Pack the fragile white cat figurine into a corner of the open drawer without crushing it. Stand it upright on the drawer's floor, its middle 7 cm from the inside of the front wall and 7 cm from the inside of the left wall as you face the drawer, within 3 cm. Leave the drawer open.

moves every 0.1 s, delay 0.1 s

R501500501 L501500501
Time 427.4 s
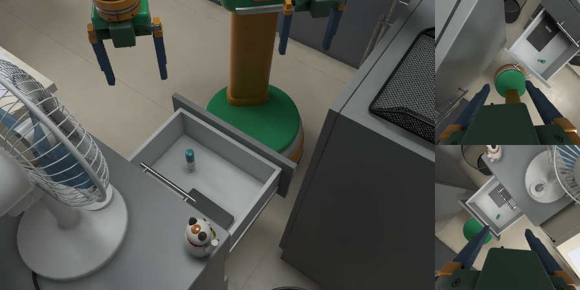C557 R461622366500600499401500487080e447578413 L541635397501600500401501487080e590583406

R504502495498500500500
R509505485495499499500
R515509474492498498500e505506489
R519512466489497498500
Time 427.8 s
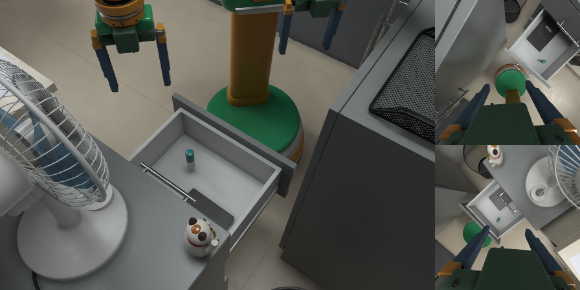C557 R464624361501600495401501486080e448578411 L541635397501600500401501487080e590583406

R521514461487497497500
R523516458485496497500e506512485
R524517456484496497500
R524517456484496496500
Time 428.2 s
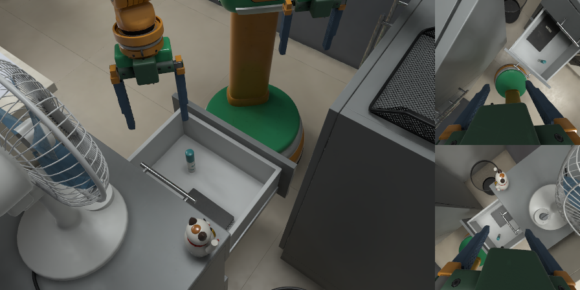C557 R472630345505597478402501481080e451581405 L541635397501600500401501487080e590583406

R522516458484496496500
R521515460484496496500
R519513466486497497500
R516511471488498498500
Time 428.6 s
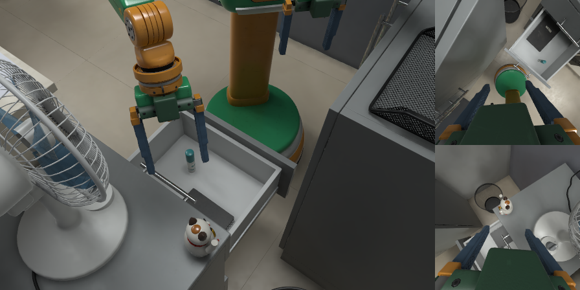C557 R481637327511591459403501476080e454586400 L541635397501600500401501487080e590583406

R512508479491498498500
R509505485493498498500
R506502492495499499500
R503500497
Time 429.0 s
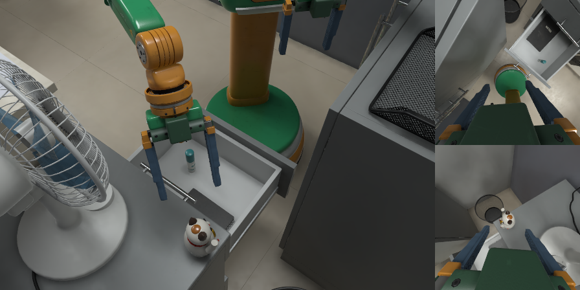C557 R485640319514586450404500473080e457590396 L541635397501600500401501487080e590583406

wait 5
R501499502
hold
R501499502
hold
hold
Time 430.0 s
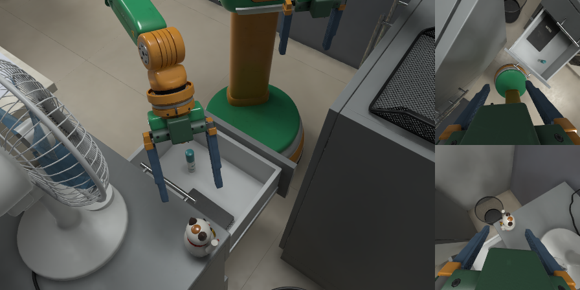C557 R486640319514585449404500473080e457590396 L541635397501600501401501487080e590583406

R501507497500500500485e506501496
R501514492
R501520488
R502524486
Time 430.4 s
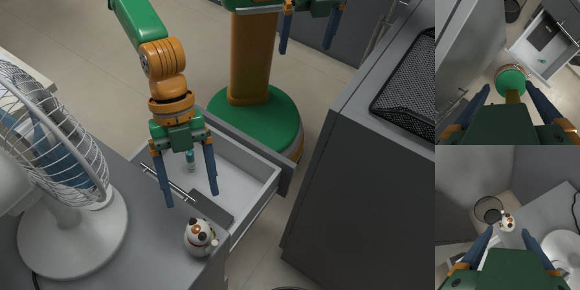C557 R486644316514585449404500473065e459591395 L541635397501600500401501487080e590583406

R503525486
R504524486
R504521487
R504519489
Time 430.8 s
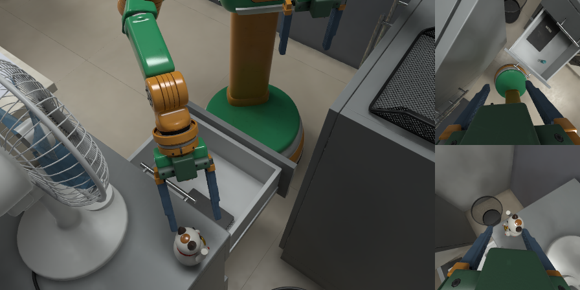C557 R487654310514585449404500473065e465598390 L541635397501600500401501487080e590583406

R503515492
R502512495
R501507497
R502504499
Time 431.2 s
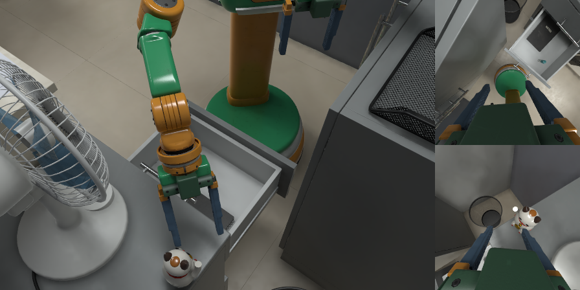C557 R488661306514585449404500473065e472604388 L541635397501600500401501487080e590583406

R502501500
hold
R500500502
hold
